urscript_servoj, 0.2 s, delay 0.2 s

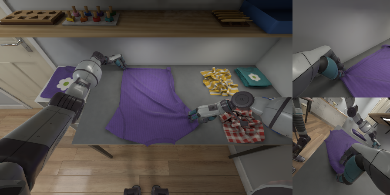R joints 44 77 -58 113 112 -44 -73, 453 -311 832, 1 12 -99, 12 98 12, 41, tips 21 27 153, 29 88 155, 6 89 155. L joints 66 18 -26 40 79 -47 -32, 960 187 827, 7 -49 -87, -92 30 -24, 0, tips 19 -48 154, 31 -61 154, 6 -63 156. Torso joints 523. Base. Head 0 54. Camera 156 0 1487, 58 0 -81, 0 -100 0
servoj([0.7601, 1.3491, -1.0176, 1.9779, 1.9524, -0.7661, -1.2755]) # right
rq_move(168) # right
set_thumb([0.021, 0.027, 0.153]) # right
set_index([0.029, 0.088, 0.155]) # right
set_middle([0.006, 0.089, 0.155]) # right
servoj([1.1492, 0.3083, -0.4484, 0.6948, 1.3775, -0.8260, -0.5601]) # left
rq_move(255) # left
set_thumb([0.019, -0.048, 0.154]) # left
set_index([0.031, -0.061, 0.154]) # left
set_middle([0.006, -0.063, 0.156]) # left
set_torso([0.523])
set_base([0.000, 0.000, 0.0000])
set_head([0.0000, 0.9479])

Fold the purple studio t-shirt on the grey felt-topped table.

servoj([0.7642, 1.3951, -0.9851, 1.9722, 2.0180, -0.7988, -1.3108]) # right
rq_move(169) # right
set_middle([0.006, 0.088, 0.155]) # right
servoj([1.1506, 0.3072, -0.4477, 0.6907, 1.3786, -0.8259, -0.5632]) # left
set_thumb([0.023, -0.069, 0.147]) # left
set_index([0.029, -0.048, 0.149]) # left
set_middle([0.006, -0.055, 0.152]) # left
set_head([0.0000, 0.9467])
